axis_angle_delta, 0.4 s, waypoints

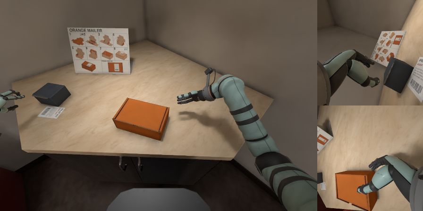R 500 -94 136, -6 97 -22, 52 -16 -84, 63, tips 12 1 105, 17 77 105, 3 77 105. L 488 637 134, 79 11 -61, -59 41 -70, 40, tips 10 -11 103, 20 -63 109, 4 -65 106. Base. Head 0 45. Camera 104 2 533, 67 0 -74, 0 -100 0

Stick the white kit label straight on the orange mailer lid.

right position: 0.0 0.0 0.0; thumb: 0.0 0.0 0.0; index: -0.1 0.0 0.1; middle: 0.1 0.0 0.0
left position: 1.1 -2.0 -3.6; rotation: 0.62 0.56 -0.54 16.6; gripper: 4.3; thumb: 0.1 0.0 0.1; index: -0.2 -0.3 -0.3; middle: 0.0 -0.2 0.0
base: 0.0 0.0 0.0
